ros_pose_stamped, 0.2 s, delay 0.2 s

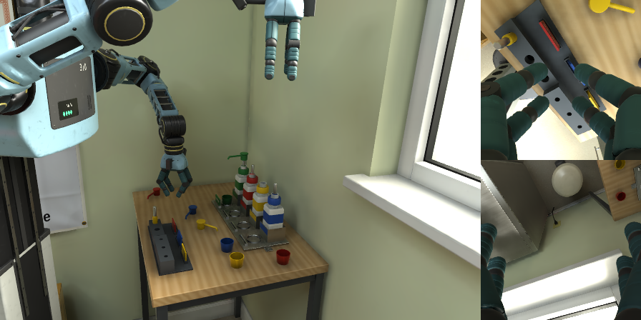R 576 -114 601, 0 0 -100, 0 100 0, 112, tips 19 -66 131, 19 66 131, -19 66 131, -19 -66 131. L 271 294 171, 1 1 -100, 99 -16 0, 23, tips 18 20 131, 19 -20 131, -19 -20 131, -19 19 131. Base. Camera 553 -787 642, -6 95 -31, 100 7 4
right_pose: {position: {x: 0.5758, y: -0.1139, z: 0.6010}, orientation: {x: 0.000, y: -1.000, z: 0.001, w: 0.001}}
right_gripper: {position: 0.1117}
right_thumb: {thumb_x: 0.0186, thumb_y: -0.0658, thumb_z: 0.1312}
right_index: {index_x: 0.0186, index_y: 0.0657, index_z: 0.1312}
right_middle: {middle_x: -0.0186, middle_y: 0.0657, middle_z: 0.1312}
right_ring: {ring_x: -0.0186, ring_y: -0.0657, ring_z: 0.1312}
left_pose: {position: {x: 0.2713, y: 0.2942, z: 0.1713}, orientation: {x: -0.761, y: -0.649, z: -0.006, w: 0.002}}
left_gripper: {position: 0.0229}
left_thumb: {thumb_x: 0.0181, thumb_y: 0.0196, thumb_z: 0.1308}
left_index: {index_x: 0.0186, index_y: -0.0195, index_z: 0.1310}
left_middle: {middle_x: -0.0186, middle_y: -0.0196, middle_z: 0.1310}
left_ring: {ring_x: -0.0186, ring_y: 0.0195, ring_z: 0.1309}
base: {forward: 0.0000, left: 0.0000, turn_left: 0.000}

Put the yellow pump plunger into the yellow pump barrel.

right_pose: {position: {x: 0.5758, y: -0.1138, z: 0.6009}, orientation: {x: 0.000, y: -1.000, z: 0.001, w: 0.001}}
left_pose: {position: {x: 0.1863, y: 0.3119, z: 0.1320}, orientation: {x: -0.744, y: -0.669, z: 0.001, w: 0.002}}
left_gripper: {position: 0.0231}
left_thumb: {thumb_x: 0.0181, thumb_y: 0.0197, thumb_z: 0.1307}
left_index: {index_x: 0.0186, index_y: -0.0195, index_z: 0.1307}
left_middle: {middle_x: -0.0186, middle_y: -0.0193, middle_z: 0.1312}
left_ring: {ring_x: -0.0186, ring_y: 0.0198, ring_z: 0.1309}
base: {forward: -0.0001, left: -0.0001, turn_left: 0.000}
